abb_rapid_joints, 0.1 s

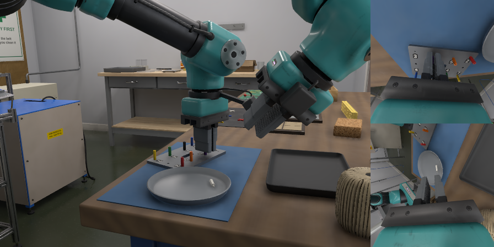R joints -4 48 72 25 68 136, 702 -133 113, -13 67 -73, 57 -55 -61, 14. L joints -19 67 57 -21 65 -65, 790 25 28, -1 0 -100, -100 8 1, 5. Camera 249 -349 224, 77 60 -22, 62 -79 -2
T_ROB_R: MoveAbsJ [-4.0,48.4,71.6,25.0,68.2,136.4], vmax, fine, tool0;
T_ROB_R: g_MoveTo 13.8;
T_ROB_L: MoveAbsJ [-18.9,67.2,56.5,-21.1,64.9,-65.3], vmax, fine, tool0;
T_ROB_L: g_MoveTo 4.6;

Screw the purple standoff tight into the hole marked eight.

T_ROB_L: MoveAbsJ [-18.9,67.2,56.7,-21.3,64.8,-91.1], vmax, fine, tool0;
T_ROB_L: g_MoveTo 4.9;
